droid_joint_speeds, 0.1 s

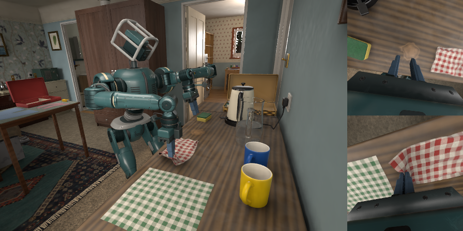R joints 94 27 -96 66 -85 87 15, 584 -178 41, 1 0 -100, -39 92 0, 2. L joints 103 37 -91 117 86 -94 102, 427 131 107, 26 11 -96, 39 -92 0, 28. Torso joints 317. Base. Camera 1073 -568 413, -73 61 -32, 65 76 -4

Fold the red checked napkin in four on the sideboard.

[0.27, -0.11, 0.13, 0.10, 0.13, 0.31, 0.22, 0.99, 0.01, 0.00, 0.01, -0.01, 0.02, -0.01, -0.01, 0.75, -0.009, 0.000, 0.000, 0.00]
